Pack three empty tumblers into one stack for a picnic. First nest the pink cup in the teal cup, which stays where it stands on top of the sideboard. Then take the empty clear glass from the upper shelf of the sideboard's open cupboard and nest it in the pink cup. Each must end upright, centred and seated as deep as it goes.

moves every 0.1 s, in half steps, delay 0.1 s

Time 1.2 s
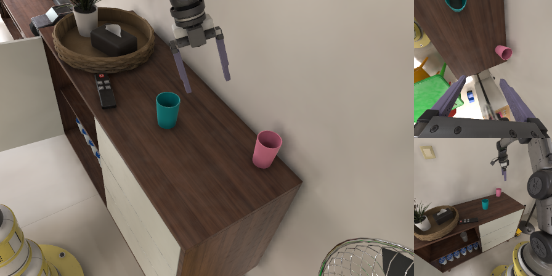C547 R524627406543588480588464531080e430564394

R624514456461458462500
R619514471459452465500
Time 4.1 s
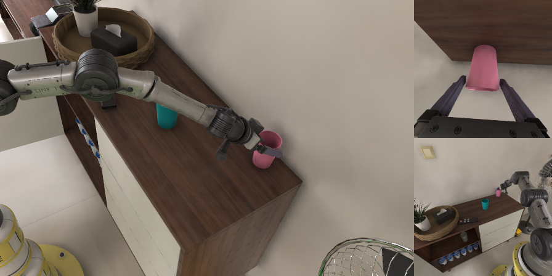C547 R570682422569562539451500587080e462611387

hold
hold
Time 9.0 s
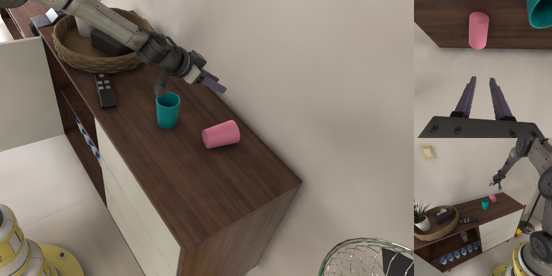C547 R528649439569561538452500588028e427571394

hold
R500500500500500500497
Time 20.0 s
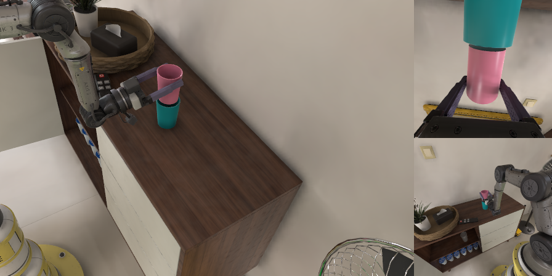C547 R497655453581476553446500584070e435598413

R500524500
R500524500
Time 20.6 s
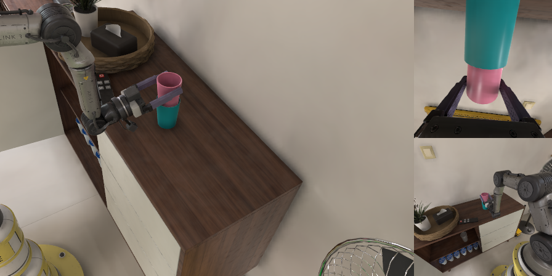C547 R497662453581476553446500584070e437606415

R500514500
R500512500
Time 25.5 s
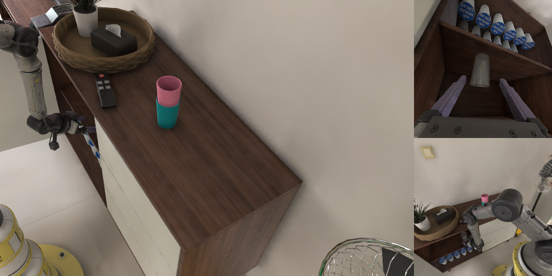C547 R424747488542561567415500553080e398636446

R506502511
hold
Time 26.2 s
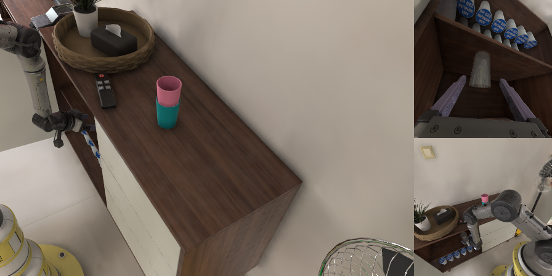C547 R426748491542561567415500553080e400637447

R529518537
R527516540
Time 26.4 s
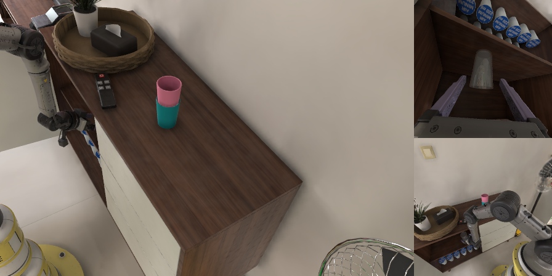C547 R430750495542561567415500553080e401639447

R522514535
R517510525
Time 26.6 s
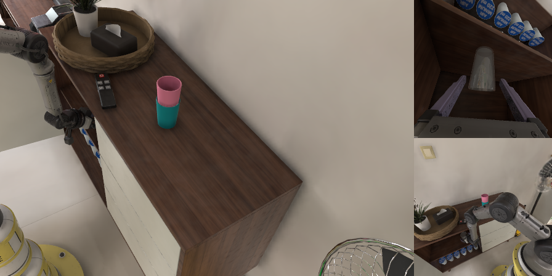C547 R433752500542561567415500553080e402642448

R511508516
hold
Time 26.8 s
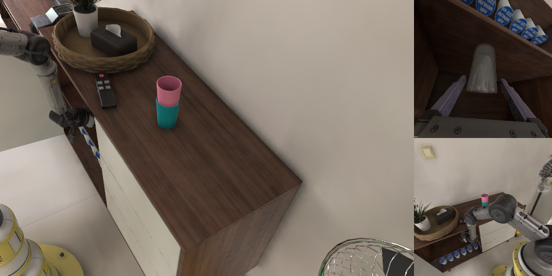C547 R434753502542562567415500553080e403643448

hold
R500500500
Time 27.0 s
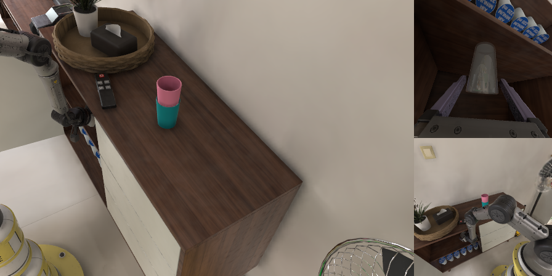C547 R434753502542562567415500553080e403643448

R500500500500498500495
hold
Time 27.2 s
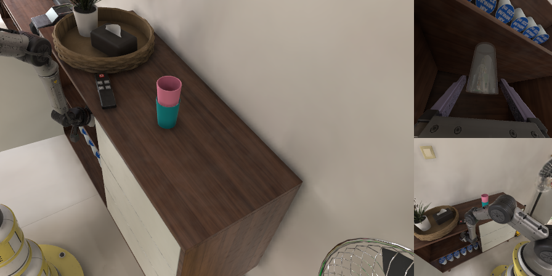C547 R434753502541562567415500552075e403643448

R500500500500500500495
R498500500500500500495
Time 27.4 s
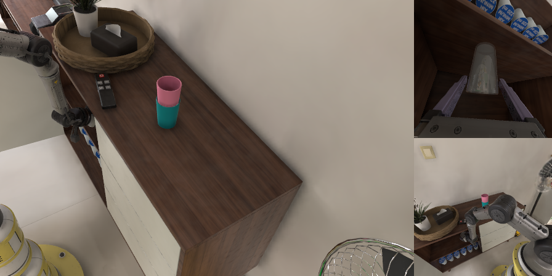C547 R434753502541562567415500552074e403643448

R498500500
R500500500500500500495
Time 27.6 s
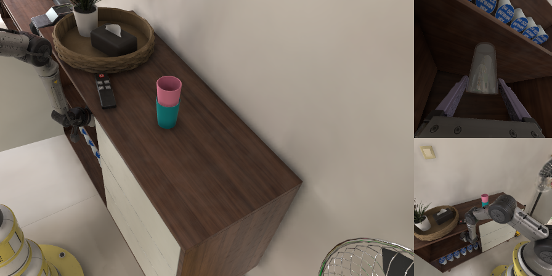C547 R434753502541562567415500552065e403643448

hold
R500500500500500500495
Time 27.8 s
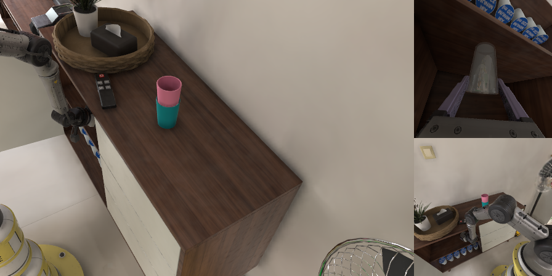C547 R434753503541561567415500552064e403643448

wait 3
R500500500500500500495
hold
R500500500500500500504
hold
R497494492
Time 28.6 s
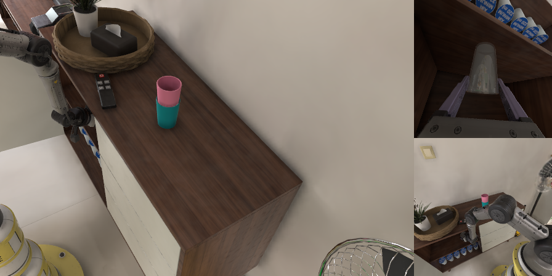C547 R434753502541561567415500552063e403643448

R489486482
R478484465
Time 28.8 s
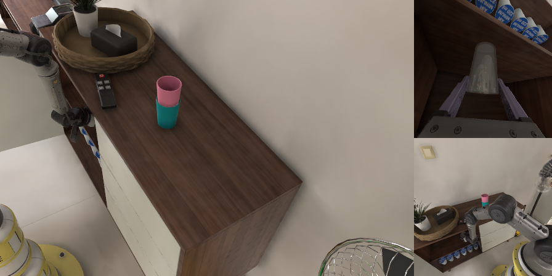C547 R434752501541562567415500552063e403641447

R464486444500502500500
R452490425
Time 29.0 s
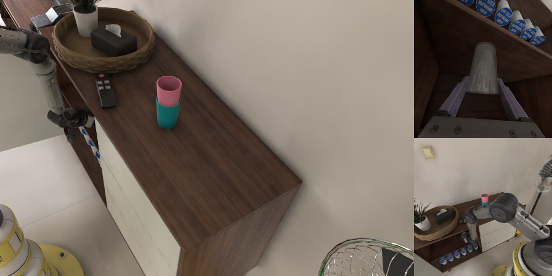C547 R429750494542562567415500553063e401639447

R448492416
R446490412e475496494
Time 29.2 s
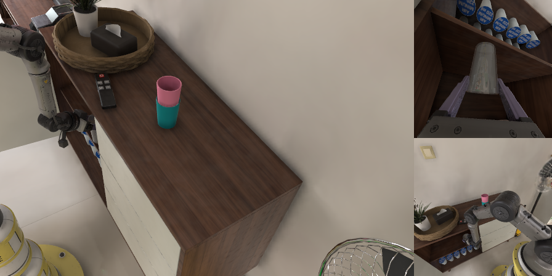C547 R425749487542562567415500553063e398638445

R446486412
R452472415
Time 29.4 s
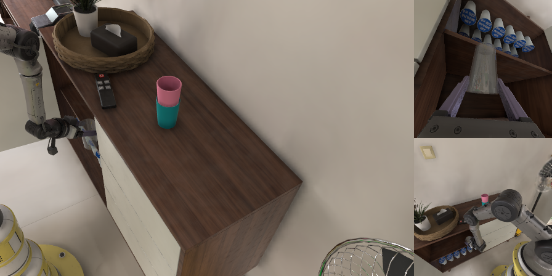C547 R417748475542562567415500553063e395637445

R464450421
R480430434502502500500
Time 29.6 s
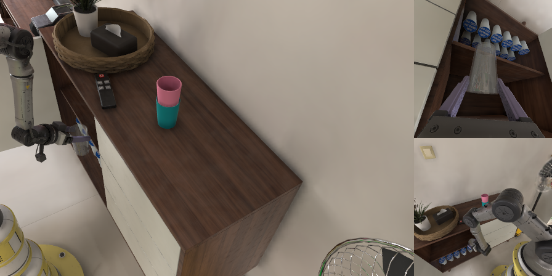C547 R413742466542562567415500553063e392633443

R497414452502504500500
R510404466500504500500
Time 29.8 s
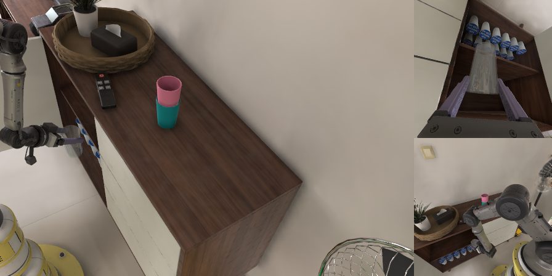C547 R412736461542562567416500554063e392625441

R515400473500504500500
R518400476500504500500
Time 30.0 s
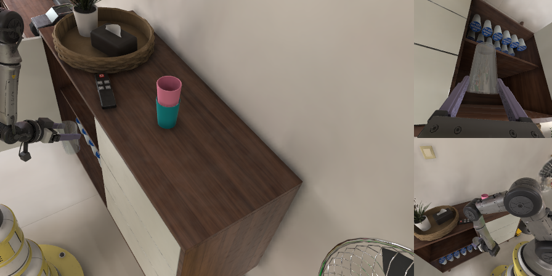C547 R414722457543562566417500555063e394614438

R520400478500506500500
R520398478500506500500
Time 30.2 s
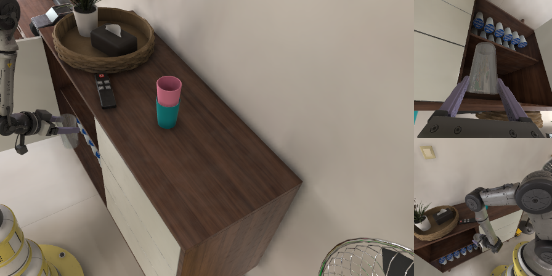C547 R416711454544562565418500557063e396602433

R520398476
R520400476502504498500e502394441
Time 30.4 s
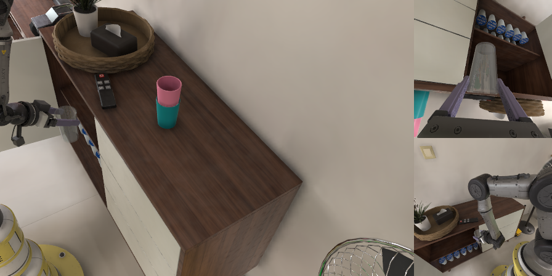C547 R418699451545562564418500558063e397589427

R518400476502506498500e492394434
R520400476500506500500e482392420
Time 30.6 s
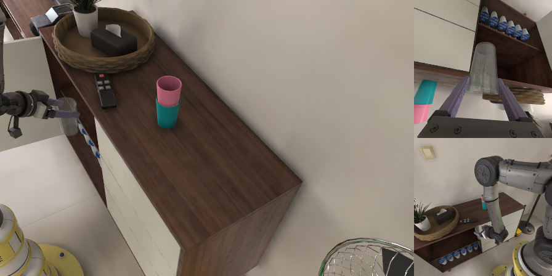C547 R420688449547561563420500560063e396577419

R520400476500506500500e471392404
R518400476500506500500e448402377
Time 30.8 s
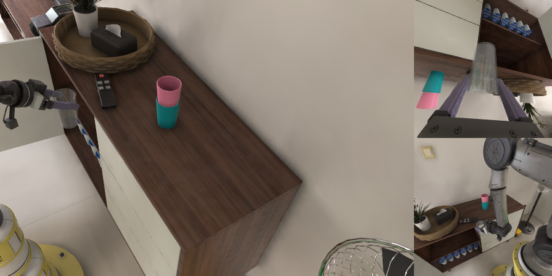C547 R423677446548562562421500561063e393565409

R520400476500506500500e425418355
R526400477500508500500e415440353
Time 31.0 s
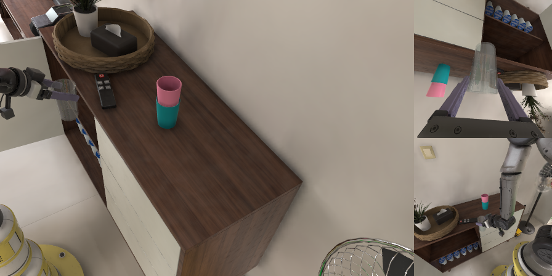C547 R424669444549562561422500563063e386556392

R535402482500510500500e414464369
R549408487500512500500e433478408
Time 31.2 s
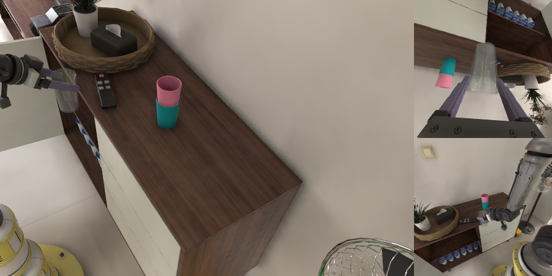C547 R427657442551562560424500565063e376551377

R562418493500514500500
R577432500500514500500
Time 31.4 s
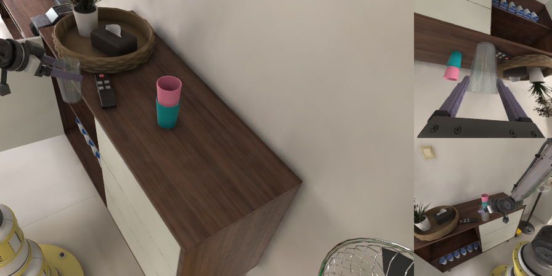C547 R433647440554562557427500569063e371549371

R589446509500514500500
R596458515500514498500
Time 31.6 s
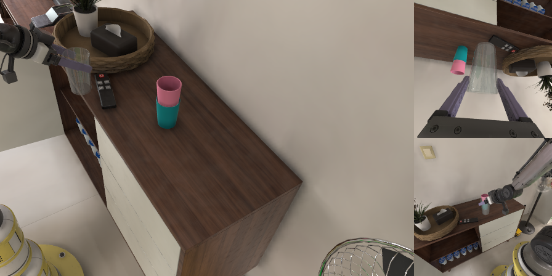C547 R445639441557562554432499573063e372548373

R601468519500514498500
R603474520500514500500
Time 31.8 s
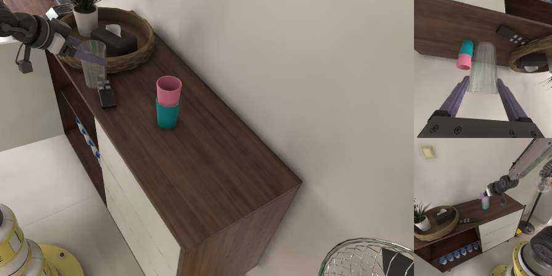C547 R453636443560562551435500576063e377548377

R603476520502512500500
R601484521502510498500
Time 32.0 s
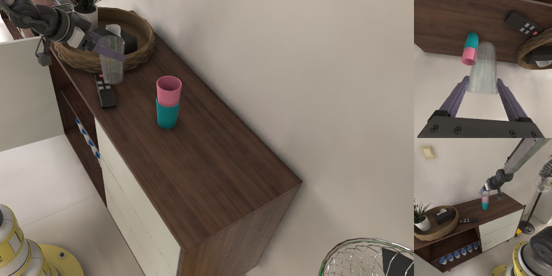C547 R464633446562562548439500579063e383548382

R604490522500508498500
R601500521500508500500
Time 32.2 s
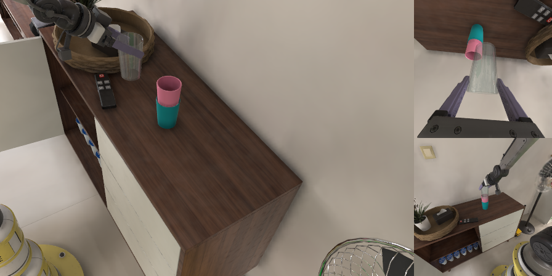C547 R476632448564562546441500581063e391549386

R595510520500508500500
R574520515
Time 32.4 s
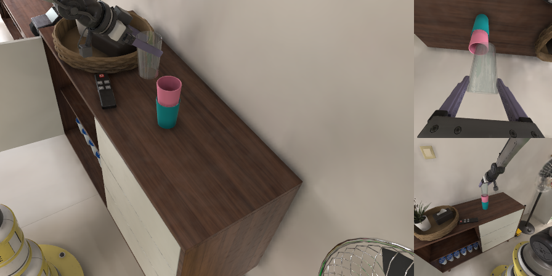C547 R487632451565562544444500583063e399552391

R546530508502504498500
R521530504
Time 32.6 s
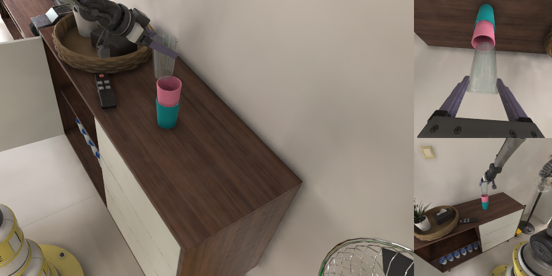C547 R494635453566562543445500584063e404555393

R509516503
R502504500
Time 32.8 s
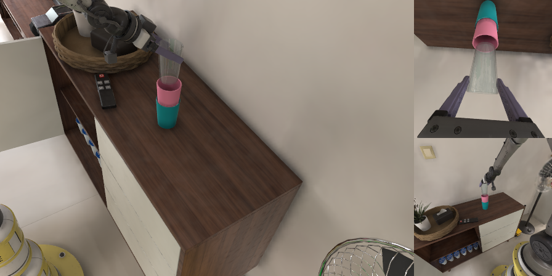C547 R496638453566561543446500584063e405556394

hold
hold
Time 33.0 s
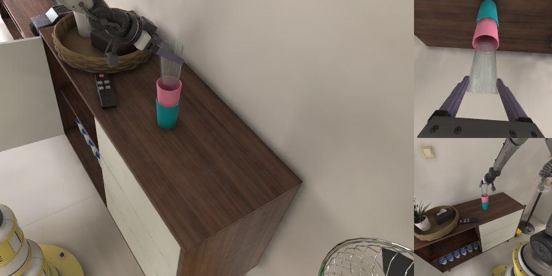C547 R496638453566561543446500584063e406556394

hold
R498504500
R498506498
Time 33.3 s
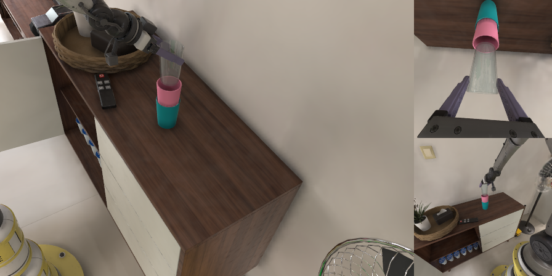C547 R496638453566561543446500584063e406556394

R498510498
R500512498
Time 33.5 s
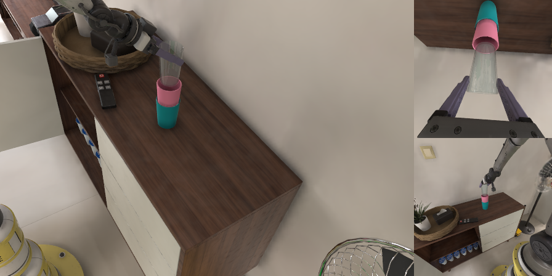C547 R496639453566561543446500584063e406556395

R500516498
R500520498
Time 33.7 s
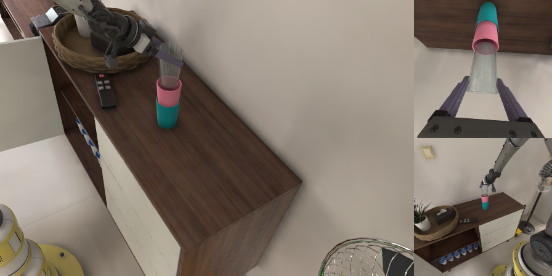C547 R496641453566561543446500584063e406557395

R500526500
R500532500
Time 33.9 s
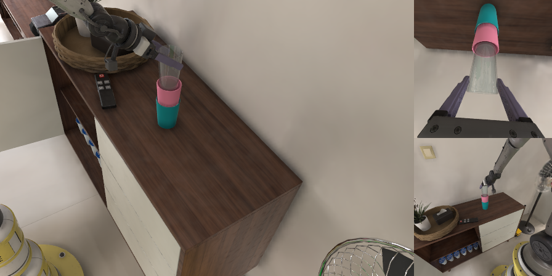C547 R495643452566561543446500584063e408558396

R500536500
R500538500
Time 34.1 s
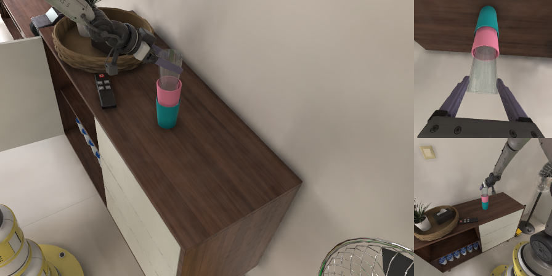C547 R495647452566561543446500584063e410559397

R500538500
R500536500
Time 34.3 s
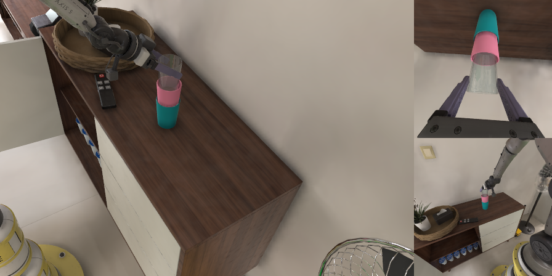C547 R495651452566561543446500584063e412561398

R500530500
R500526500
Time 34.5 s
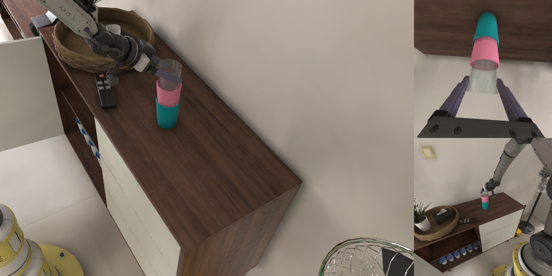C547 R496656452567561543446500584063e413563399

R500520500
R500514500
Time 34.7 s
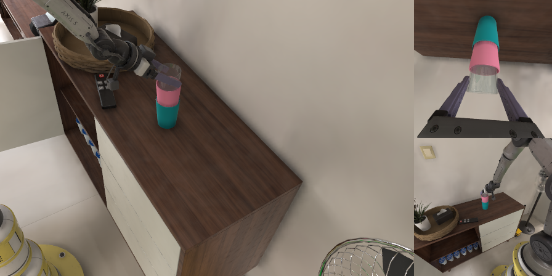C547 R496658452566561543446500584063e414564400

R500510500
R498508500
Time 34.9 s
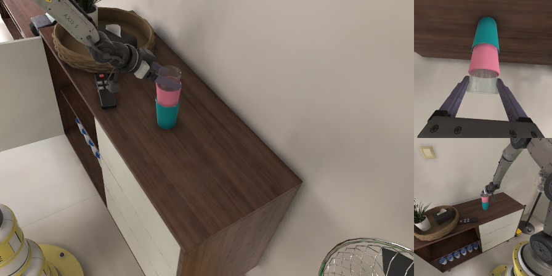C547 R496659452567561543446500584063e415565400

hold
R498508498498500502500
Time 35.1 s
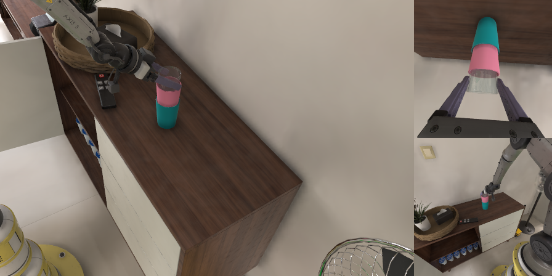C547 R496659453567561543446500584063e415565400

hold
hold
R500500500500500500500
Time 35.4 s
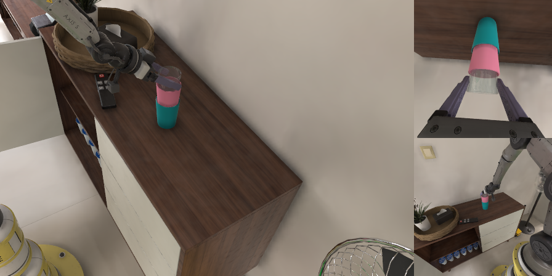C547 R496659453567561543446500584063e415565400

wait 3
R500500500500500500517
hold
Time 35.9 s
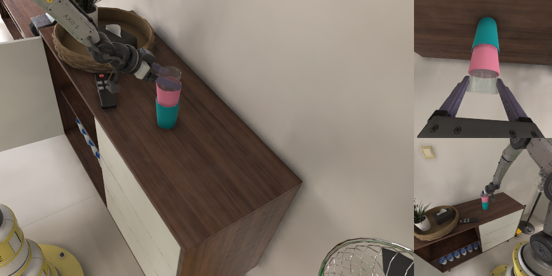C547 R496659453567561543446500584080e415565400

hold
hold
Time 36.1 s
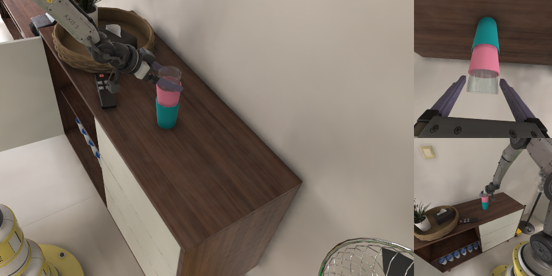C547 R496659453567561543446500584080e415565400

hold
R491494494
R477484486
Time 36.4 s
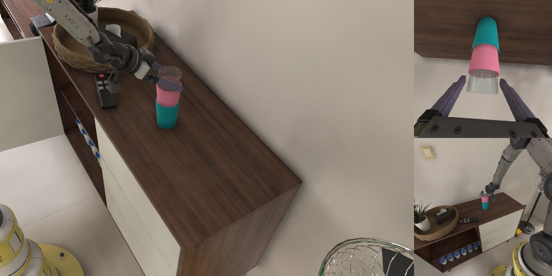C547 R495659452567561543446500584080e414564400

R466470478
R455458474
